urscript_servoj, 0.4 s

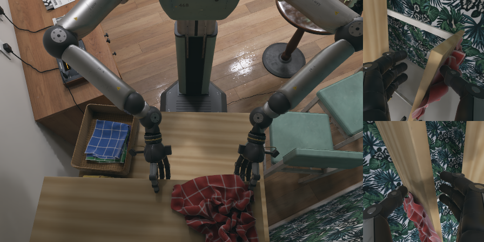R joints 92 38 -114 99 -18 -45 -48, 745 -136 1118, 86 12 -49, -50 13 -85, 55, tips 0 -37 145, 23 36 146, 0 36 147, -23 35 147. L joints 95 43 -122 101 -9 -40 -51, 735 171 1101, 85 -17 -50, 52 15 84, 56, tips 0 38 145, 23 -36 146, 0 -36 147, -23 -36 146. Torso joints 883. Base. Camera 871 -33 2008, -38 -3 -93, -2 100 -3
servoj([1.6100, 0.6627, -1.9977, 1.7342, -0.3212, -0.7917, -0.8362]) # right
rq_move(144) # right
set_thumb([0.000, -0.037, 0.145]) # right
set_index([0.023, 0.036, 0.146]) # right
set_middle([0.000, 0.036, 0.147]) # right
set_ring([-0.023, 0.035, 0.147]) # right
servoj([1.6549, 0.7496, -2.1346, 1.7654, -0.1519, -0.6900, -0.8907]) # left
rq_move(142) # left
set_thumb([0.000, 0.038, 0.145]) # left
set_index([0.023, -0.036, 0.146]) # left
set_middle([0.000, -0.036, 0.147]) # left
set_ring([-0.023, -0.036, 0.146]) # left
set_torso([0.883])
set_base([0.000, 0.000, 0.0000])

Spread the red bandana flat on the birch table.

servoj([1.5977, 0.5505, -1.9672, 1.6443, -0.3828, -0.7954, -0.7770]) # right
rq_move(143) # right
set_ring([-0.023, 0.036, 0.147]) # right
servoj([1.6544, 0.7494, -2.1339, 1.7648, -0.1608, -0.6845, -0.8858]) # left
rq_move(172) # left
set_thumb([0.000, 0.031, 0.144]) # left
set_torso([0.881])
set_base([0.000, 0.000, 0.0003])
